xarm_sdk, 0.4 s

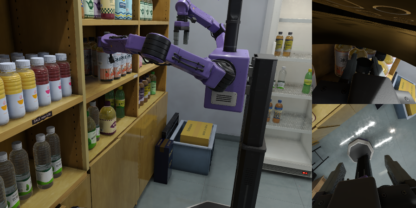R 349 -274 1261, 0 0 -100, -34 -94 0, 94. L 689 46 1275, 59 -81 0, -81 -59 0, 33. Base. Camera 7 1291 1383, 28 -91 -31, -95 -31 4
right.set_servo_cartesian([348.7, -274.4, 1261.4, -180.0, 0.3, -19.9])
right.set_gripper_position(850)
left.set_servo_cartesian([689.0, 46.4, 1275.1, 119.2, -89.7, 7.2])
left.set_gripper_position(302)
base.move(0.0, 0.0, 0.0)

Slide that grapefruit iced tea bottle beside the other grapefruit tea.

right.set_servo_cartesian([347.0, -274.3, 1261.8, -179.9, 0.2, -19.9])
left.set_servo_cartesian([687.4, 36.6, 1277.2, 250.7, -89.8, -136.2])
left.set_gripper_position(2)
